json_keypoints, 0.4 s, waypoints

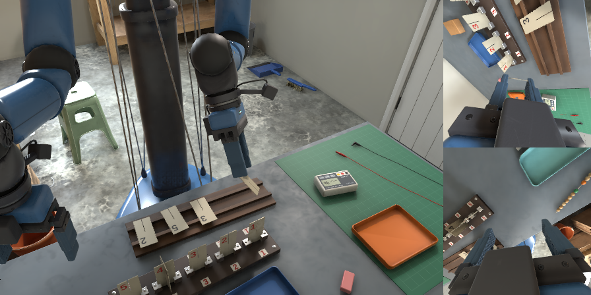R 619 -305 965, 2 0 -100, -26 -97 0, 94. L 539 66 966, 47 13 -88, -79 51 -35, 35. Camera 1000 -130 1436, -73 24 -64, 31 95 1
{"right": {"points": [616.6, -304.4, 1084.9, 634.3, -249.7, 965.1, 604.5, -359.8, 964.7]}, "left": {"points": [482.5, 50.4, 1070.9, 516.8, 79.8, 956.3, 560.3, 51.4, 975.4]}}

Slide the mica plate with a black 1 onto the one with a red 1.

{"right": {"points": [616.8, -304.3, 1084.8, 634.4, -249.6, 965.0, 604.6, -359.7, 964.7]}, "left": {"points": [538.0, 80.8, 1099.5, 549.9, 75.6, 978.1, 592.8, 68.1, 991.1]}}
